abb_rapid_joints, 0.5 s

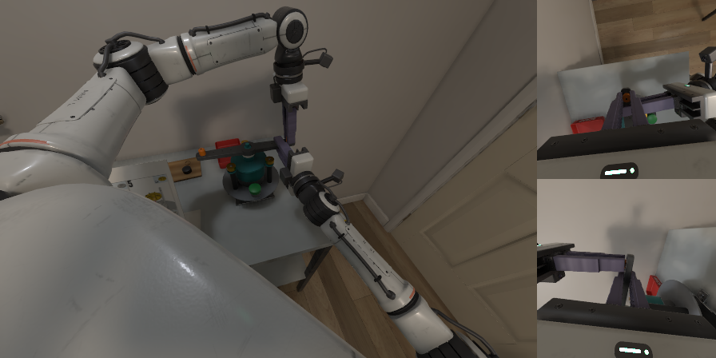R joints 41 -4 -68 79 -21 -17 146, 529 284 1022, 58 81 -1, 0 -1 -100, 13. L joints 97 44 -87 81 94 -93 -2, 550 257 1042, 8 -7 -100, -65 -76 0, 17. Torso joints 396. Base. Head 35 48. Camera 135 45 1364, 55 38 -74, 57 -82 0
T_ROB_R: MoveAbsJ [41.4,-4.2,-67.8,79.2,-20.9,-17.1,146.3], vmax, fine, tool0;
T_ROB_R: g_MoveTo 13.1;
T_ROB_L: MoveAbsJ [97.2,43.8,-86.6,81.5,94.2,-93.3,-2.3], vmax, fine, tool0;
T_ROB_L: g_MoveTo 16.9;
Set_torso [396.3];
Set_base [0.0,0.0,0.0];
Set_head [34.9,48.0];

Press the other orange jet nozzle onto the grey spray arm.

T_ROB_R: MoveAbsJ [39.5,-4.8,-66.3,78.2,-22.7,-15.1,146.2], vmax, fine, tool0;
T_ROB_R: g_MoveTo 0.3;
T_ROB_L: MoveAbsJ [97.5,43.6,-86.4,81.2,94.3,-94.0,-2.2], vmax, fine, tool0;
T_ROB_L: g_MoveTo 6.6;
Set_base [0.0,0.1,0.0];
